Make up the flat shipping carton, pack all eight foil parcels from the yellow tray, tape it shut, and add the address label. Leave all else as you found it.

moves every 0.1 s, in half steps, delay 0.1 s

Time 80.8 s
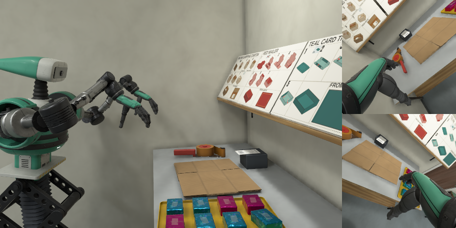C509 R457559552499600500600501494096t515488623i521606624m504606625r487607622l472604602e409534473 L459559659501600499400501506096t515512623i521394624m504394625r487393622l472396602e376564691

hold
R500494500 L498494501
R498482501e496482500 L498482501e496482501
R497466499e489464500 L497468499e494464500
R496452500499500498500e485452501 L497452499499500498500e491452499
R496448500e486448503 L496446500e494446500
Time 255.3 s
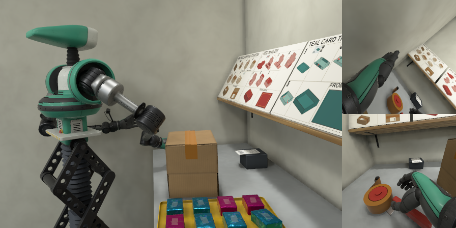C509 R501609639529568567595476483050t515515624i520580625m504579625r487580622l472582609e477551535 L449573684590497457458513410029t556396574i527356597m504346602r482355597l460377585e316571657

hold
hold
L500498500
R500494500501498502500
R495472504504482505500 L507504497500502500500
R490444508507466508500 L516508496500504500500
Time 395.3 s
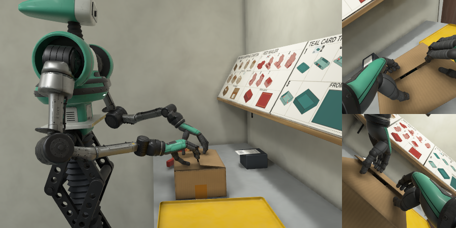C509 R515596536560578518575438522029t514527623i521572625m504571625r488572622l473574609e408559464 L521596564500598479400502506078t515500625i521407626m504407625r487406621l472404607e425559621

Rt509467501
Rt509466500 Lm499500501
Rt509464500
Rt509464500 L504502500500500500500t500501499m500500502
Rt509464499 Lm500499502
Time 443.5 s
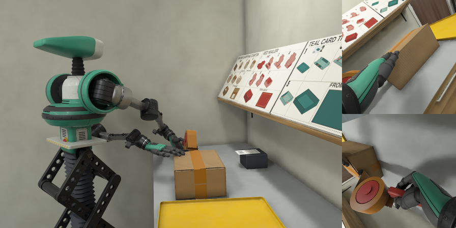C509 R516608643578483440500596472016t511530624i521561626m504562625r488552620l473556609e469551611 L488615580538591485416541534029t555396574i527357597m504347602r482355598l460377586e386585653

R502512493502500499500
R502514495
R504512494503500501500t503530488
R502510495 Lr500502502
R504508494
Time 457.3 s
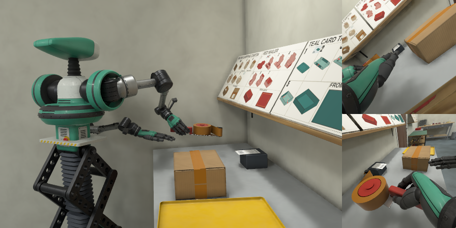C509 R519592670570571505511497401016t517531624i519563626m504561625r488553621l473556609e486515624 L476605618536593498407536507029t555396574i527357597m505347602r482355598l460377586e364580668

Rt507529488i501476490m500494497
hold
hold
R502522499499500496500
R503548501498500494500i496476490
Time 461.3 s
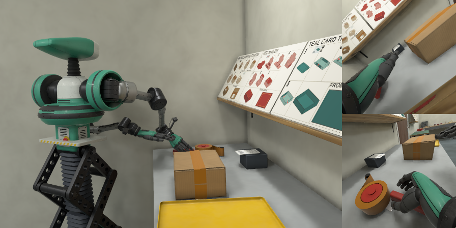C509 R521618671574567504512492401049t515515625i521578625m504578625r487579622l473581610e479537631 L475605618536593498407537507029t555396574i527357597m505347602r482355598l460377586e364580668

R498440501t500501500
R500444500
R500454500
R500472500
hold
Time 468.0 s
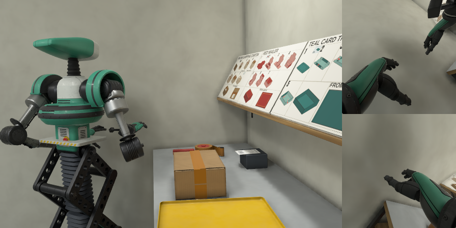C509 R441600692519575563523434571040t573584588i525635605m504642612r484629611l464608599e451588562 L382601694554546571470589466096t515512623i521394624m504393625r487393621l472396602e304570589

Rt486518487i501508492m500510491
Rt493505498i501506494m500507493l498506493
Rt497502500r500502497
Rr500502497
Rt499501499
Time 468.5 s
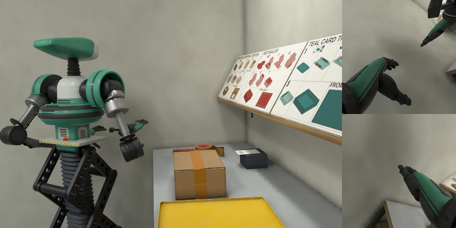C509 R441600692519575563523434571030t556604575i527643597m504653602r482644599l460623585e451588562 L382601694554546571470589466096t515512623i521394624m504393625r487393621l472396602e304570589

Rr500501498
Rr500502497
Rr500502497
Rr500503497
hold
Rr500503497
Rr500502498
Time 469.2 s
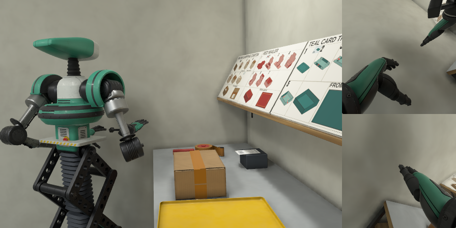C509 R441600692519575563523434571029t556604574i527643597m504653602r483646597l460623585e451588562 L382601694554546571470589466096t515512623i521394624m504393625r487393621l472396602e304570589

hold
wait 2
Rr500499500
hold
Rr500499501
hold
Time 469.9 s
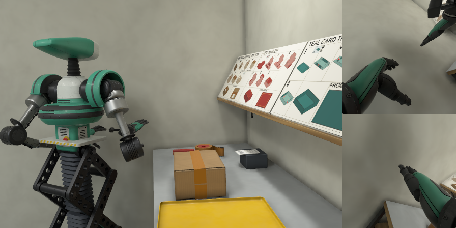C509 R441600692519575563523434571029t556604574i527643597m504653602r483645596l460623585e451588562 L382601694554546571470589466096t515512623i521394624m504393625r487393621l472396602e304570589

hold
hold
B500500498
B500499493
B500497486
B500495477
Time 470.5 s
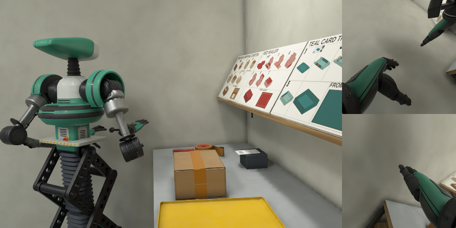C509 R443600691520575563524434571029t556604574i527643597m504653602r483645597l460623585e450588560 L384601694555546570470589466096t515512623i521394624m504393625r487393621l472396602e304570590

B500493469
B500491462
B500490455
B500489448
B500487442
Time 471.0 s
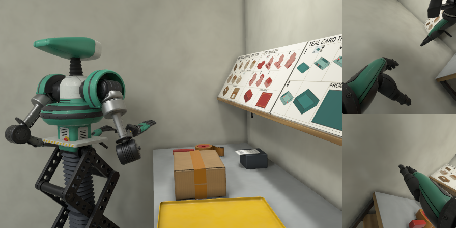C509 R458600679529575560534434567029t556604574i527643597m504653602r483645597l460623585e447588547 L400601689564546562465589471096t515512623i521394624m504393625r487393621l472396602e307570599

B500486437
B500485432
B500484427
B499483423
B499483421
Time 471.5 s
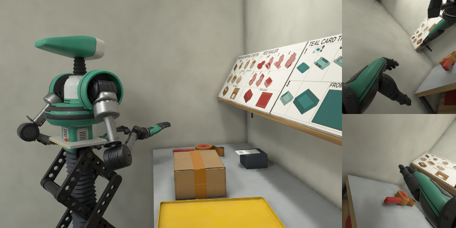C509 R481600651543575550550434556029t556604574i527643597m504653602r483645597l460623585e436588525 L428601676578546544459589480096t515512623i521394624m504393625r487393621l472396602e315570613

B499482419
B500482417
B500482417
R500500500 B499482417
B499482418
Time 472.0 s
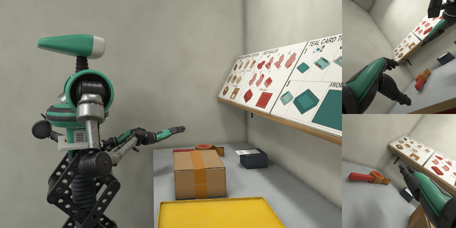C509 R499600610556575535565434538029t556604574i527643597m504653602r483645597l460623585e417588505 L455601651587546518455589494096t515512623i521394624m504393625r487393621l472396602e328570625

B499483420
B499483423
B500484427
B500485431
B500486435
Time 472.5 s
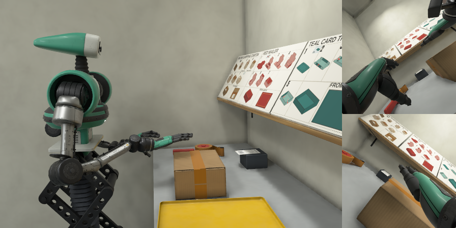C509 R502600569564575517573434518029t556604574i527643597m504653602r483645597l460623585e395588492 L473601620589546492455589507096t515512623i521394624m504393625r487393621l472396602e344570633

B500487440
B500488446
B500489453
B500491460
B500493468
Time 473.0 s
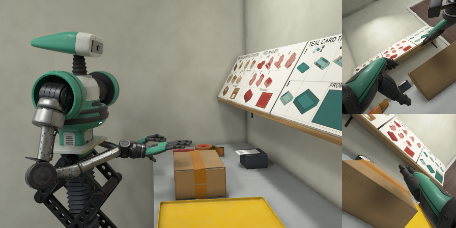C509 R498600540566575504575434502029t556604574i527643597m504653602r483645597l460623585e378588487 L479601596585546474457589517096t515512623i521394624m504393625r487393621l472396602e355570635

B500495475
B500496483
B500498491
hold
hold
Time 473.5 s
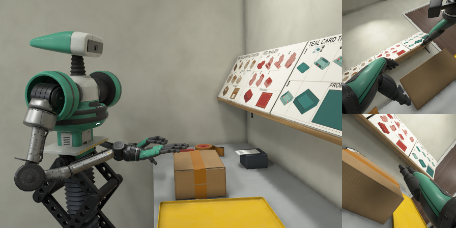C509 R495600531566575499575434497029t556604574i527643597m504653602r483645597l460623585e373588486 L480601588583546468459589519096t515512623i521394624m504393625r487393621l472396602e358570635

hold
hold
hold
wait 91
R509492495500498504500 L531500514500502500500t500490501i500509501m500505500r500505500l500503502
R516484492500496511500 L563500526503504501500t500484501i500515501m500511500r500511500l500507504
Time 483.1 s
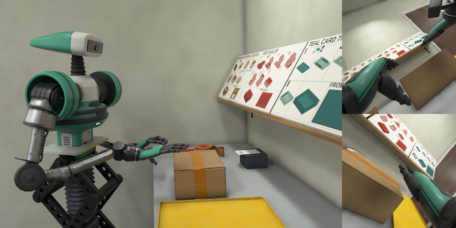C509 R495600531566575499575434497029t556604574i527643597m504653602r483645597l460623585e373588486 L480601588583546468459589519096t515512623i521394624m504393625r487393621l472396602e358570635

R522480490499496513500 L585500532503504501500t500484501i500515501m500513500r500513500l500509504
R522480490499496513500 L590500535501502502500t500486500i500513500m500513500r500513500l500509504
R522478490499496513500 L594494533501500502500t499486500i500513500m500512500r500513500l500508503
R521476488499496515500 L597490532t500494500i500511500m500512500r500513500l500509502
R525474486500494517500 L600490529503498501500t500494500i500505500m500512500r500511500l501508501
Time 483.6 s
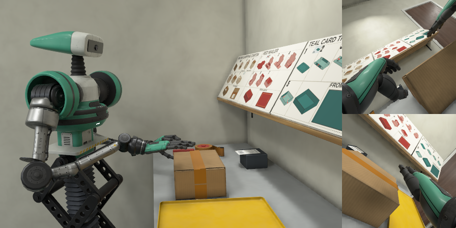C509 R501595528556583501583444501029t556604574i527643597m504653602r483645597l460623585e386585478 L505601597582547466458588521057t515488624i521418625m504413625r487414621l472409609e381583647

R527474486498494518500 L602490528501496502500i500503500m500505500r500505500l500506500
R529474485498494518500 L601488524499494503500m500504500r500503500l500505500
R529474485498494518500 L602486522499492503500t500496500i500504500m500501500l500505500
R527472486499494515500 L601486520500490500500t500500501i500501500m500502500l500502500
R525472486499494515500 L601488520500490500500t500495500i500503500l500501500
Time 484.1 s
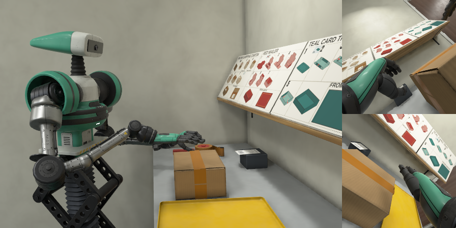C509 R507588524542591502591458507029t556604574i527643597m504653602r483645597l460623585e400580472 L533597604582548469456588519044t515483624i521424625m504422625r487422621l472420609e406590648

R523474487499496515500 L600492522498490501500t500501500i500499500
R522478490499496515500 L600494522498488501500
R520480490499496513500 L596498522500488500500t500502500
R518482491500496511500 L589498520499490498500
R516484492499498509500 L575498517499492498500
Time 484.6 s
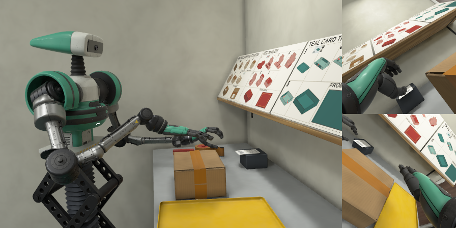C509 R513582521529596503595471512029t556604574i527643597m504653602r483645597l460623585e411575471 L561595610585547477455588513045t515483624i521424625m504423625r487422621l472420609e429590643

R514486493498498507500 L560500512500492500500
R507490495500498504500 L533500507
L510500503
hold
hold
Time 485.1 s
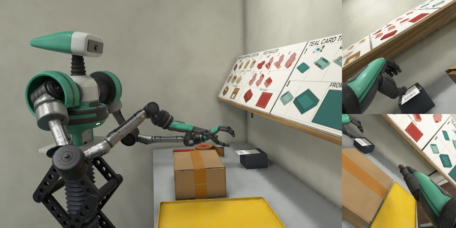C509 R515580520524597503596476513029t556604574i527643597m504653602r483645597l460623585e415573471 L571595613586547480454588511045t515483624i521424625m504423625r487422621l472420609e437588640

R500500500
hold
L499500498
R499500498 L499500498
hold
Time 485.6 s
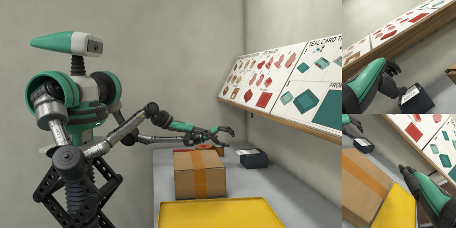C509 R515580520524597503596476513029t556604574i527643597m504653602r483645597l460623585e415573471 L571595612586547480454588511045t515483624i521424625m504423625r487422621l472420609e437588640

R500500500
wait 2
R500504500 L500506500
R500520500e500524504 L500520500e500520500
R500540500501500502500e502550510 L500538500e501538504
R500552500e500564513 L499552498e500550504
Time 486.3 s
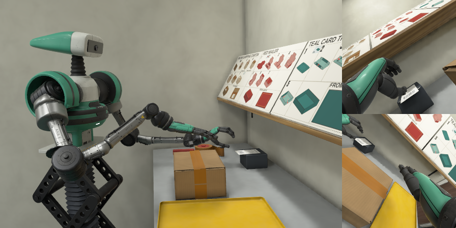C509 R515584520524597503596476513029t556604574i527643597m504653602r483645597l460623585e414578472 L571599612586547480454588511045t515483624i521424625m504423625r487422621l472420609e437592640

R502548499e500560511 L502548499e501546504
R500544500e500556511 L500544500e501544504
R498532501e505552509 L500530500e500544504
R498514501499500498500e509542507 L500512500e498536507
R500500500e507522506
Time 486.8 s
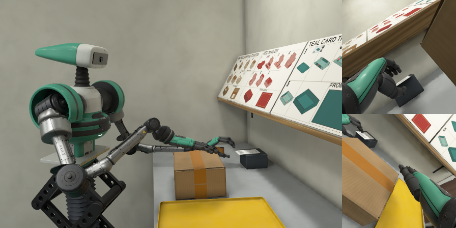C509 R515596520524597503596476513029t556604574i527643597m504653602r483645597l460623585e415593475 L571611612586547480454588511045t515483624i521424625m504423625r487423621l472420609e437604641

hold
L498498501
hold
Lt500499500l500501500
L507504502t500495500i500505500m500505500r500505500l500505500
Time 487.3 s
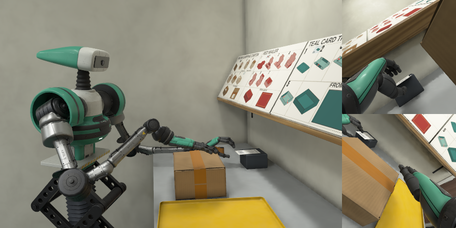C509 R515595520524597503596475513029t556604574i527643597m504653602r483645597l460623585e416594475 L571610612586547480454588511045t515483624i521424625m504423625r487423621l472420609e437604641

R500500500 L522506507l500505500
L533508509498500501500t500495500m500505500r500505500l500505500
L538508509t500496500i500504500m500505500r500505500l500505500
L537508508t500496500i500504500m500505500r500505500l500505500
L532504505t500496500i500504500m500505500r500505500l500505500
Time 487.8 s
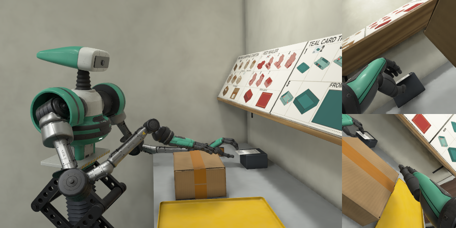C509 R515595520524597503596476513029t556604574i527643597m504653602r483645597l460623585e416594475 L579612614586547480454588510031t515477624i521430625m504431625r487430621l472428609e446601641

L518502502t500496500i500504500m500505500r500505500l500505500
L506500500t500495500i500504500m500505500r500505500l500505500
Lt500495500i500504500m500505500r500505500l500505500
Lt500495500i500505500m500505500r500505500l501505500
Lt500495500i500505500m500505500r500505500l501505500
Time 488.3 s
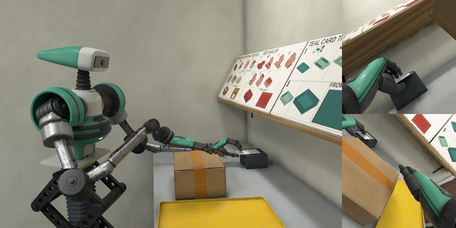C509 R515595520524597503596476513029t556604574i527643597m504653602r483645597l460623585e416594475 L582612614586547480454588510019t515471625i521436625m504438625r487437621l472435609e448600640

Lt500495500i500505500m500505500r500505500l500505500
Lt500495500i500505500m500505500r500505500l500505500
Lt499495500i500505500m500505500r500505500l500505500
Lt499495500i500505500m500505500r500505500l500505500
Lt500495500i500505500m500504500r500504500l500504500
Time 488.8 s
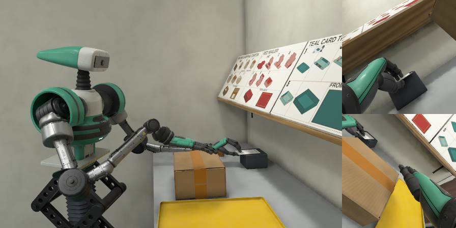C509 R515595520524597503596476513029t556604574i527643597m504653602r483645597l460623585e416594475 L582612614586547480454588510003t515463625i521444625m504446626r487446622l472444609e448600640

Lt500498499i500502500m500501499r500504500l500504500
Lt501493497i499502498m500502498r500504500l500503500
Lt501487495i499505497m500504497r500503500
Lt502485495i499506497m500505498r501503499
L498498501t501487495r501504498
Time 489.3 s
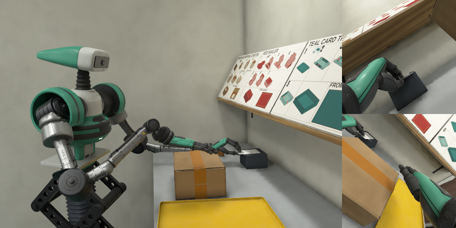C509 R515595520524597503596476513029t556604574i527643597m504653602r483645597l460623585e416594475 L582612614586547480454588510000t515460624i521446625m504446625r487449622l472449609e448600640

L496494500i500506498
L491488499t501489496i500507498m501505498l500501500
L485482499m501505497
L478474500
L478468500
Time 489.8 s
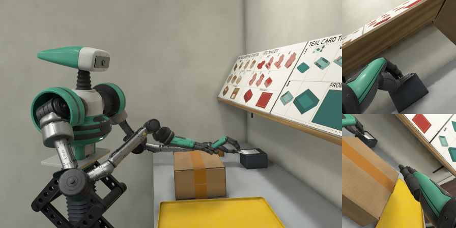C509 R515595520524597503596476513029t556604574i527643597m504653602r483645597l460623585e416594475 L580609614586547480454588510000t515458623i521447625m505448625r488451621l472450609e445601642

L476462498
L470458499
L461454498
L456450497
L458452496
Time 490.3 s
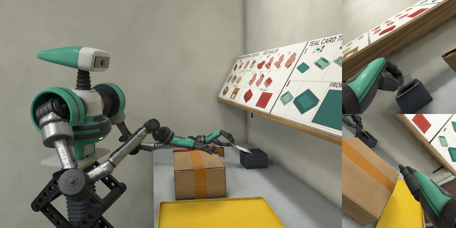C509 R515595520524597503596476513029t556604574i527643597m504653602r483645597l460623585e416594475 L571598614586547480454588510000t515458623i521447625m505448625r488453620l472450609e436603646

L463458497
L474472499
hold
hold
hold
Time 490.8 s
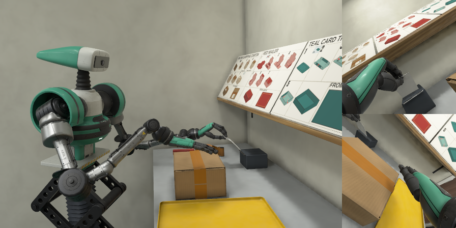C509 R515595520524597503596476513029t556604574i527643597m504653602r483645597l460623585e416594475 L564590613586547480454588510000t515458623i521447625m505448625r488453620l472450609e432603647

L497496499
R499500503 L486478490500512500500
L473460480500524500500
R498502505 L471454474498532501500
R498502505 L474456469498536501500
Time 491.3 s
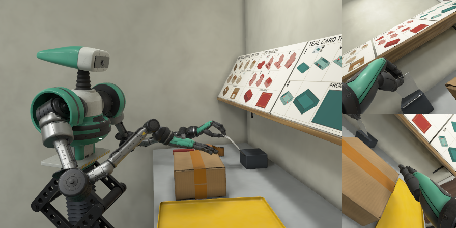C509 R515595520524597503596476513029t556604574i527643597m504653602r483645597l460623585e416594476 L561585610583547470456588516000t515458623i521447625m505448625r488453620l472450609e433596661

R500502504 L477462468500538500500
R501502504 L479468467500540500500
R500502504 L484474470498540501500
R500502504500498500500 L487478471498538501500
R500502504 L487484471500538500500
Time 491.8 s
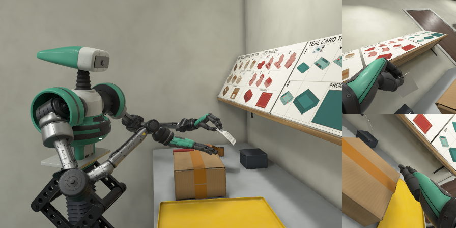C509 R515596521524597503596476513029t556604574i527643597m504653602r483645597l460623585e416594476 L555575600567546442464589529000t515458623i521447625m505448625r488453620l472450609e444571679

R499502503 L485488471500538500500
R499500503 L485492471500538500500
R500500504 L486492467502538499500
R500500504 L485494465502538499500t500491497i499508497m500503499
R500502504 L483496466501538502500
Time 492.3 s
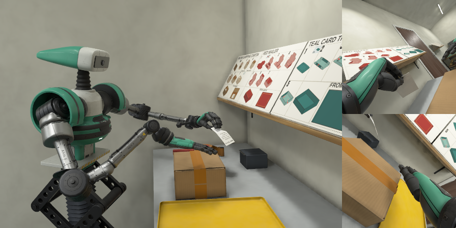C509 R515596522524597503596476514029t556604574i527643597m504653602r483645597l460623585e416594477 L550573591546546424476589539000t515458623i521447625m505448625r488453620l472450609e453562679

L480496465501538502500
R499502503 L478496465500538500500
R499502503 L478496465500538500500
R500502504 L480496463500538500500
R500502504 L480496463500536500500
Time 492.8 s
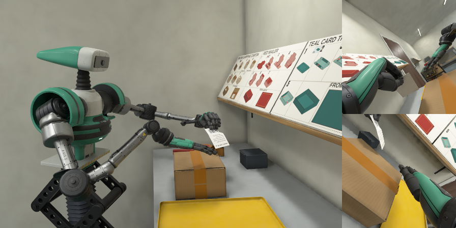C509 R515597523524597503596476514029t556604574i527643597m504653602r483645597l460623585e416595477 L544572581517547413491588546000t515458624i521447625m504447625r488453620l472450609e463562671

L482500464500536500500
R499500503 L482502464501538502500
R500500504 L482502464501536502500t500490496m500505498
R500502504 L484504470500530500500
L486504475500524500500
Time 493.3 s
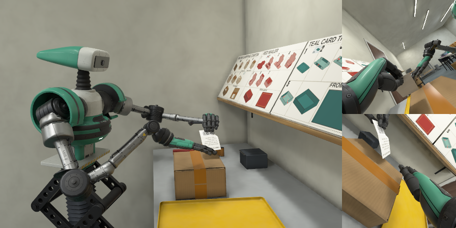C509 R515597525524597503596476514029t556604574i527643597m504653602r483645597l460623585e416595478 L537572571484547413508588546000t515458624i521447625m504448625r488453620l472450609e475563654

R499500503 L493500486500514500500
hold
R498498501500498500500
hold
hold
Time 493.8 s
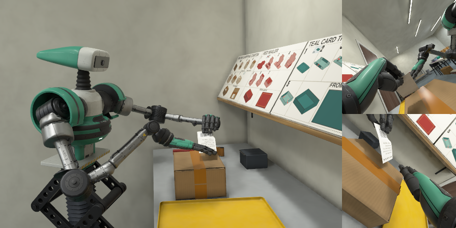C509 R514598525524597503596476515029t556604574i527643597m504653602r483645597l460623585e416595478 L535573568476547415512588545000t515459624i520447625m504448625r488453620l472450609e477563650

hold
R500500500
R501500502 L498506501500498500500
R500502506 L497520499500494500500
R499502509 L497532497500490500500
R499502509 L497538497500490500500
